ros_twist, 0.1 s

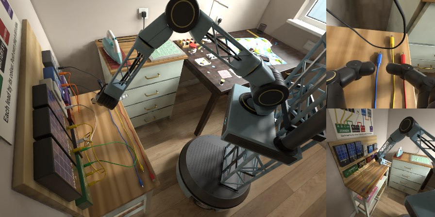R 868 156 788, 55 -51 -66, -64 -77 5, 19, tips 0 -22 157, 30 122 159, 0 20 160, -30 125 157. Base. Camera 335 702 1519, 18 -64 -75, -92 -37 10

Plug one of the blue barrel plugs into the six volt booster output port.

twist: {linear: {x: 0.020, y: -0.006, z: -0.014}, angular: {x: 0.00, y: 0.00, z: 0.00}}
gripper: {position: 0.019}
thumb: {thumb_x: 0.000, thumb_y: 0.000, thumb_z: 0.000}
index: {index_x: 0.000, index_y: 0.000, index_z: 0.000}
middle: {middle_x: 0.000, middle_y: 0.000, middle_z: 0.000}
ring: {ring_x: 0.000, ring_y: 0.000, ring_z: 0.000}
cmd_vel: {linear: {x: 0.000, y: 0.000}, angular: {z: 0.00}}
